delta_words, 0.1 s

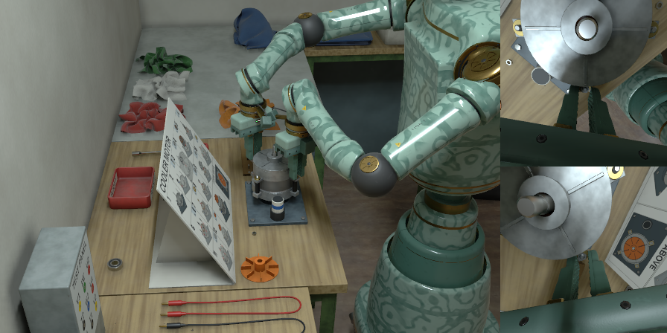R 3 832 1391, 1 100 -1, -81 0 -59, 14. L 111 831 1291, -1 100 1, 81 0 58, 14. Base. Camera 946, 0 53 85, 100 1 0

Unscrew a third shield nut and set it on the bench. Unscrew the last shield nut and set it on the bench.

R right 1 down 1 away 2 cw 17 tipright 1 L left 1 down 1 near 1 cw 17 B500500500
